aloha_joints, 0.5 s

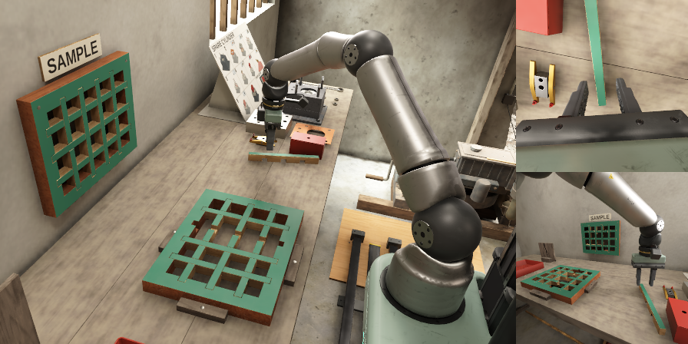R joints 52 49 7 72 -6 60 -60, 466 -476 67, 0 0 -100, -26 96 0, 40. Torso joints 487. Camera 253 676 690, 17 -83 -53, -97 -25 7
[0.913, 0.851, 0.123, 1.254, -0.103, 1.044, -1.045, 0.36, 0.487]

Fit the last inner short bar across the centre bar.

[0.916, 0.864, 0.121, 1.245, -0.104, 1.037, -1.049, 0.36, 0.487]
